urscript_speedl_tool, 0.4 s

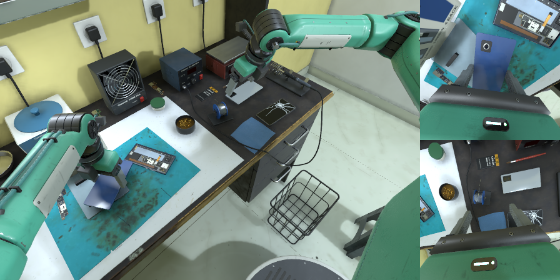R 89 467 608, -24 94 26, 75 0 67, 90. L -289 574 331, 0 100 0, 98 0 -21, 75. Base. Camera 621, -1 77 63, 100 2 0

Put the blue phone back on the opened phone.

speedl(in_tool([0.000, 0.000, 0.000, 0.00, 0.00, 0.00]), a=5) # right
rq_move(47) # right
speedl(in_tool([0.045, 0.042, 0.002, 0.00, 0.00, 1.04]), a=5) # left
rq_move(91) # left
set_base([0.000, 0.000, 0.000])
